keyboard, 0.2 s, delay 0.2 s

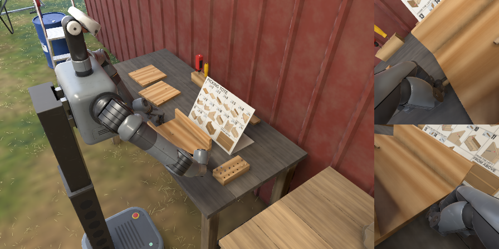R 44 1276 1142, -22 97 13, 48 0 88, 0, tips 37 63 103, 25 43 64, 6 40 64, -13 37 60. L -202 1271 1482, -3 100 4, -81 0 -58, 0, tips 37 -63 103, 25 -43 65, 6 -40 65, -13 -37 59. Base. Camera 2048, -1 66 76, 100 1 0

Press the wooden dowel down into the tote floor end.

R> a3 w3 thumb 0 1 -1 L> d3 s4
